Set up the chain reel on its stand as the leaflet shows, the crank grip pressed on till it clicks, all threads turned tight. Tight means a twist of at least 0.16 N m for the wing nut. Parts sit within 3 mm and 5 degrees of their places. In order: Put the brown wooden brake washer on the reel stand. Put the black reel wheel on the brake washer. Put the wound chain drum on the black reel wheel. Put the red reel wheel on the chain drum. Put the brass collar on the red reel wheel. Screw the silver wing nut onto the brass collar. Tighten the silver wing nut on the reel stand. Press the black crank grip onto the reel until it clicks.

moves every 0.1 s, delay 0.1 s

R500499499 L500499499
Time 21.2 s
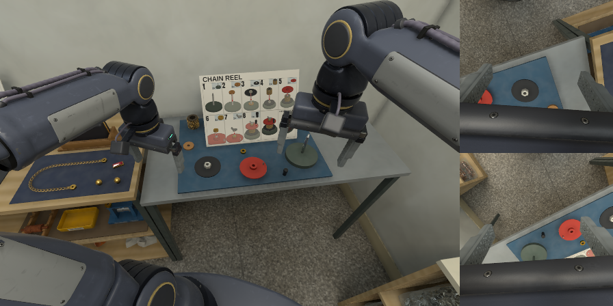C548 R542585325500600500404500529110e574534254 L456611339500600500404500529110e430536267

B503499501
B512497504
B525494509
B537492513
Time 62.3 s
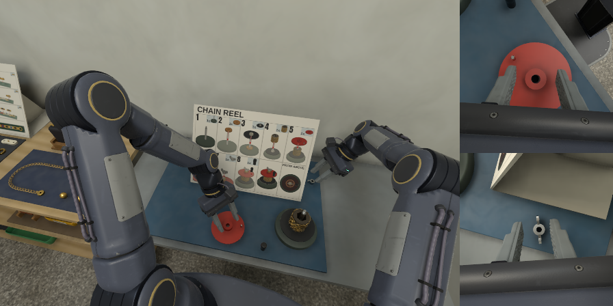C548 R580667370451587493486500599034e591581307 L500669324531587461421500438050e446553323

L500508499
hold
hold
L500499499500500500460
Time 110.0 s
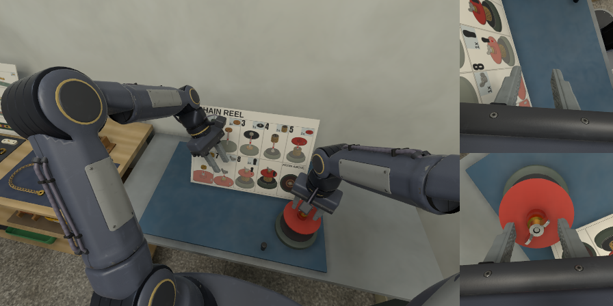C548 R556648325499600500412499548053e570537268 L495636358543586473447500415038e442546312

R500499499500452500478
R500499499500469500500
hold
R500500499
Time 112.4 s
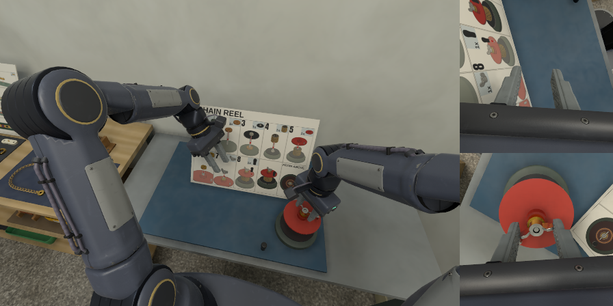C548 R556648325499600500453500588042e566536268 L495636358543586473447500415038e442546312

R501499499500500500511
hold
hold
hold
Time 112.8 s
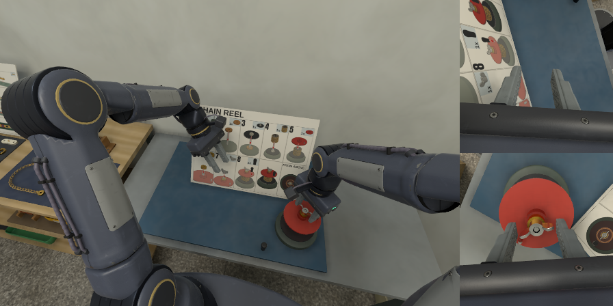C548 R556647325499600500454500589053e566536267 L495636358543586473447500415038e442546312

R500498499500499500500
R499492498499494502500
R497486496498487504500
R490485492496476507500
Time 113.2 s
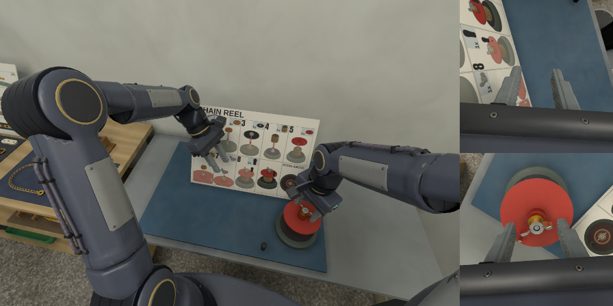C548 R556645325498600499448500586052e567536267 L495636358543586473447500415038e442546312

R482488488493467508500
R473497483491460507500
R469507478490458506500
R469514478490458505500
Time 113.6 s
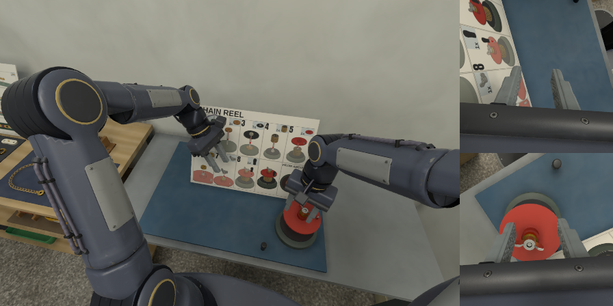C548 R548642320491599487417500556052e570537267 L495636358543586473447500415038e442546312

R470517479490458503500e482510528
R475518483490460501500
R479519486490461500486
R483521489491462498500
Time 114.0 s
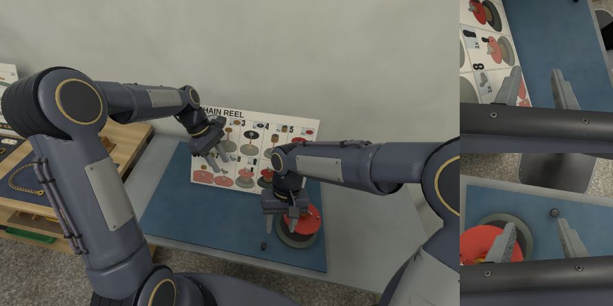C548 R535650311503594467401500490052e564541278 L495636358543586473447500415038e443546312

R486524491491462497500
R490526494493465496500
R494526496494469496500
R496520498496477496500
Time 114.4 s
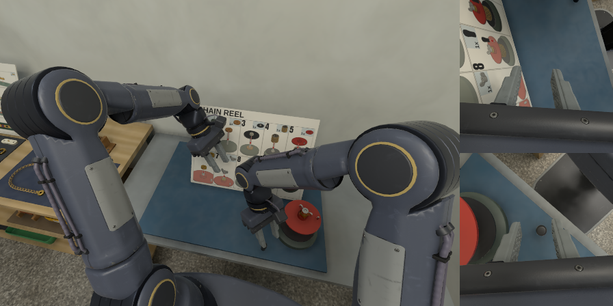C548 R530661308528589464421500439038e552549291 L495637358543586473447500415038e443546312

R499512499498487497500
R500506498499493499500
hold
hold
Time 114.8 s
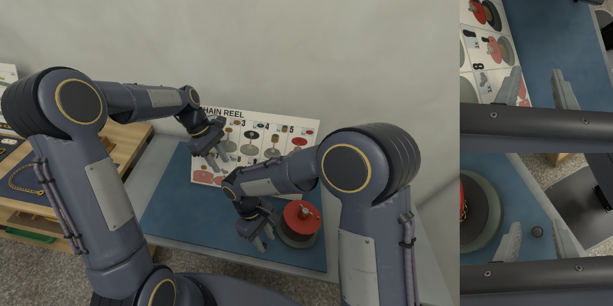C548 R529666308537587467433500425038e545554295 L495637358543586473447500415038e443546312

hold
R500504500
R500510500
R500516500
R500518500
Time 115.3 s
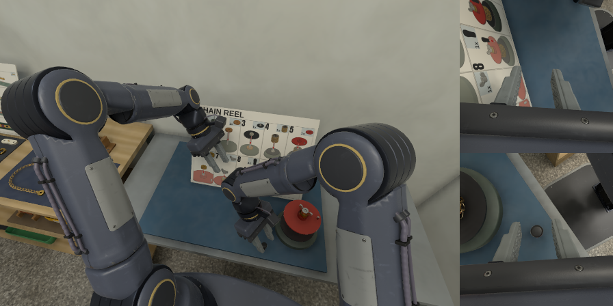C548 R529668308537587467433500425038e544555297 L495637358543586473447500415038e443546312

R501515500
R501509499
R500504499
hold
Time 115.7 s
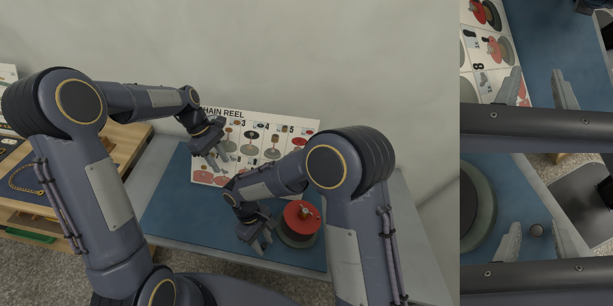C548 R529674308537587466433500425038e542559300 L495637358543586473447500415038e443546312

hold
R501499499500500500462
hold
hold
hold
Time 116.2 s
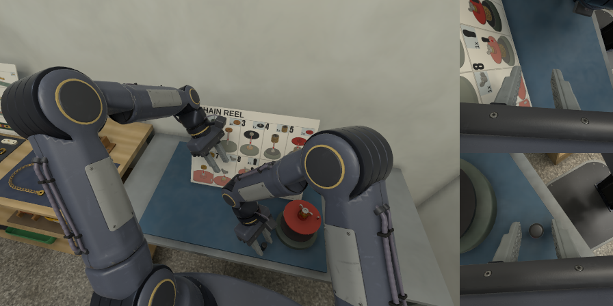C548 R529674308537587466433500425035e542559300 L495637358543586473447500415038e443546312

hold
hold
hold
hold
R504493498501498500500
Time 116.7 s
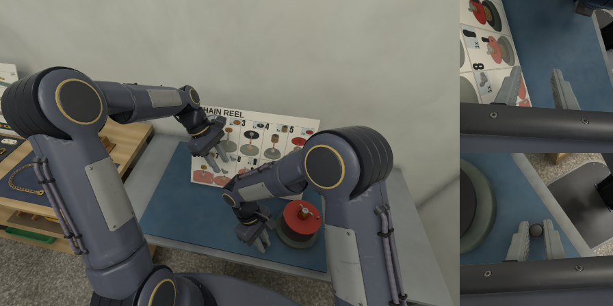C548 R529674308537587466433500425017e542559300 L495637358543586473447500415038e443546312

R510484497501494500500
R518472494500489500500
R527462492500485500500
R533457491500482500500
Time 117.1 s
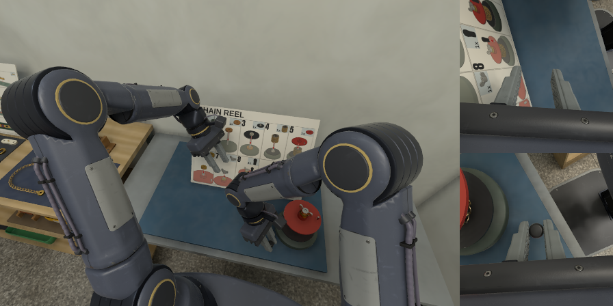C548 R533668307540587470440500420017e545554295 L495637358543586473447500415038e443546312

R537457492500481499500
R541460498500480499500
R545466505499480499500
R547476515499481499500
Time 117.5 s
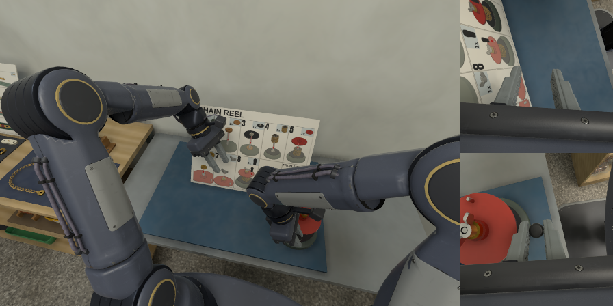C548 R550648306547587485469500405017e559541279 L495636358543586473447500415038e443546312

R546484524500482500500
R538495530501483500500
R529503532501484499500
R517506526501487499500
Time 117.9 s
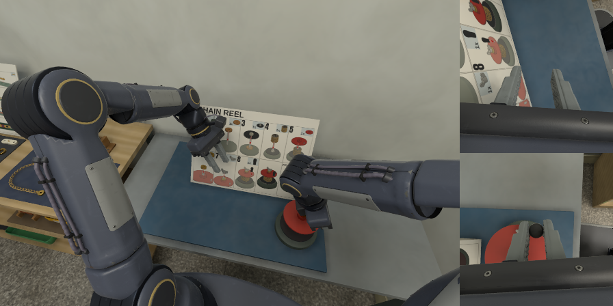C548 R568643317549587497495500400017e570538271 L495636358543586473447500415038e442546313

R508505517501492500500
R503503508501496500500
hold
hold
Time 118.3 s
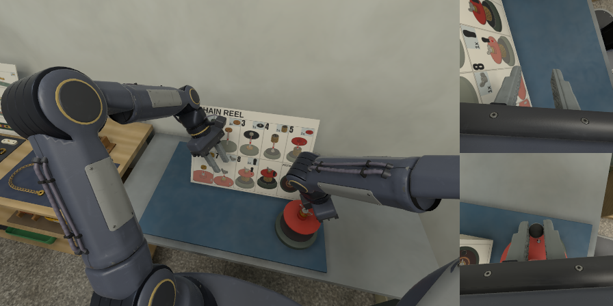C548 R572645323550587503505500400017e572540273 L495637358543586473447500415038e442546312

hold
R497500498
R494501498
R491502498
R490502498
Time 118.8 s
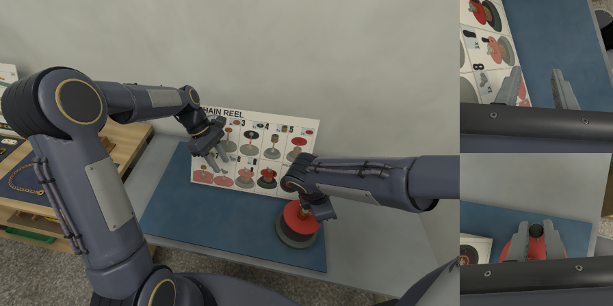C548 R571646323550587503505501400017e571540274 L495636358543586473447500415038e442546312

R493503498
R497504499
R500506499
R500508499
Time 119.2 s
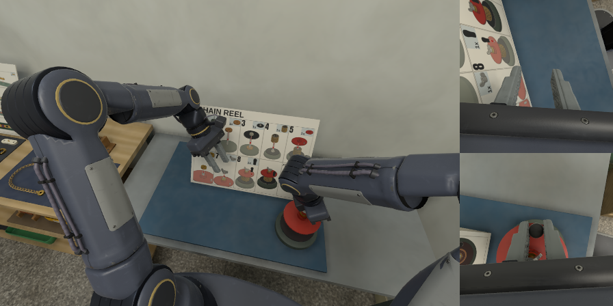C548 R568647323550587503505500400017e570540275 L495636358543586473447500415038e442546312

R500509499
R500509499
R500507499
R499508499
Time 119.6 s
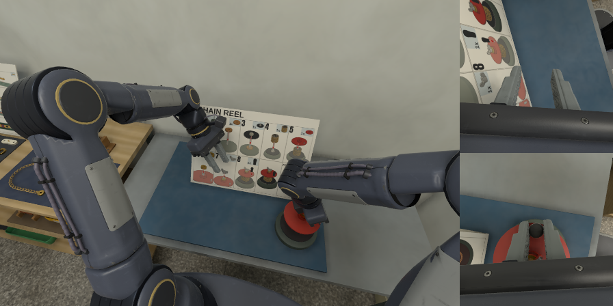C548 R568650323550586503505501400017e569541278 L495636358543586473447500415038e442546312

R499508499
hold
hold
hold
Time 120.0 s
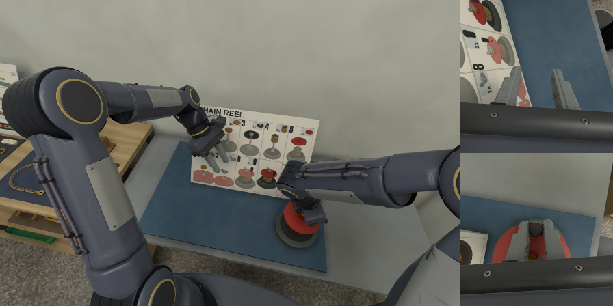C548 R568651323551586503505501400017e568542279 L495637358543586473447500415038e443546313

R499504499
R499502499
R499498499
R499494499
R500493499 L500499499
R501494499
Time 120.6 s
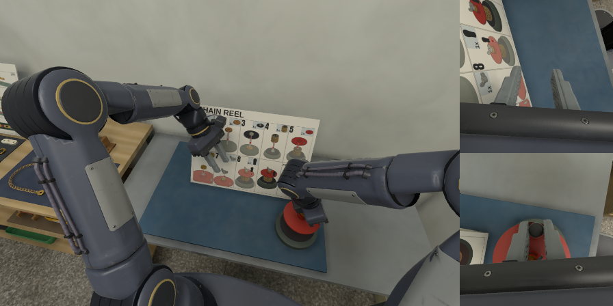C548 R568650323550587503505500400017e569541278 L495637358543586473447500415038e442546312

R501494499
hold
hold
R501496499
R501499499500500499510
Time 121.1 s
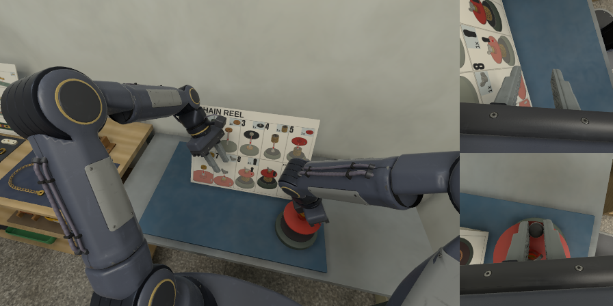C548 R567650322549587503505500400017e569541277 L495636358543586473447500415038e442546312

hold
hold
hold
hold
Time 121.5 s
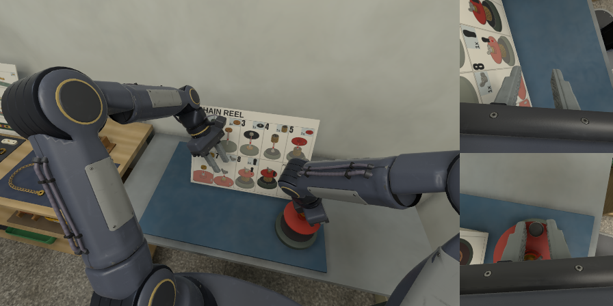C548 R568650323549587503505500400025e569541277 L495637358543586473447500415038e442546312

hold
R500499499
R500492499
R499483499500500500533
R496471498
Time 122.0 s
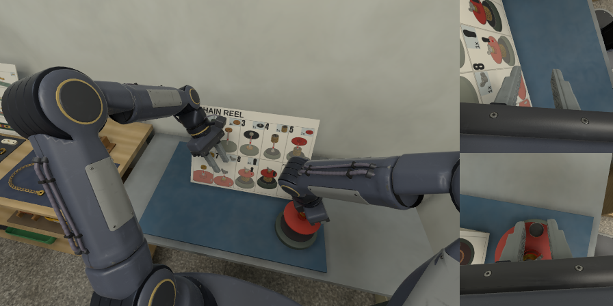C548 R568648323550587503505500400027e569541277 L495637358543586473447500415038e442546312

R493462497
R485458496
R478457496
R476458495
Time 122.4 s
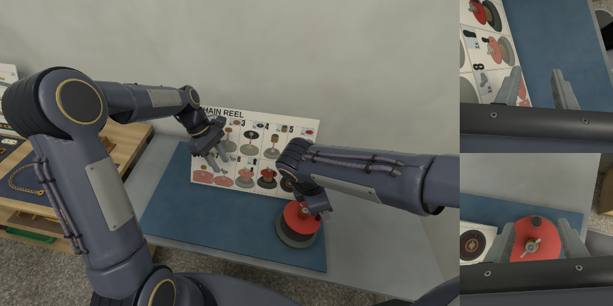C548 R563632322549587503505500400060e571537268 L495637358543586473447500415038e442546312

R478462495
R485473496
R491483498
R496492498
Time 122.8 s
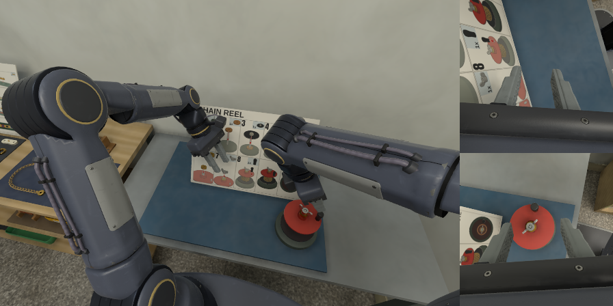C548 R555617320550587503505500400060e570535262 L495637358543586473447500415038e443546313

hold
hold
hold
hold
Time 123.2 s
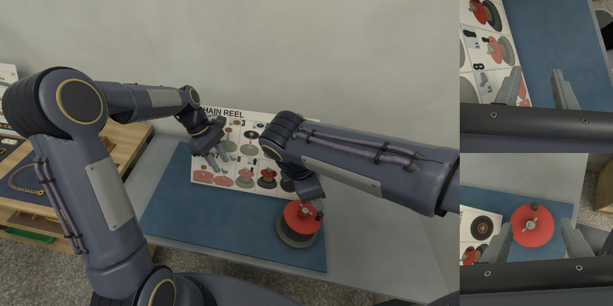C548 R554616320550587503505500400060e570535262 L495637358543586473447500415038e443546312

hold
hold
R500499499
hold
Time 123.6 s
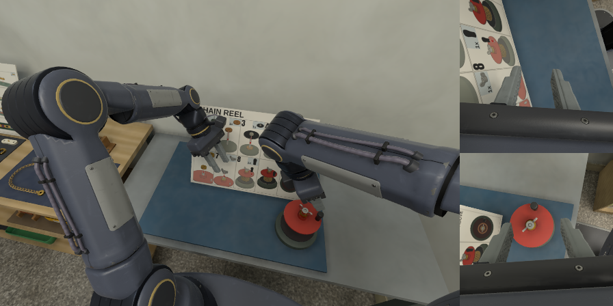C548 R554616320550587502505500400060e570535262 L495637358543586473447500415038e443546312

done
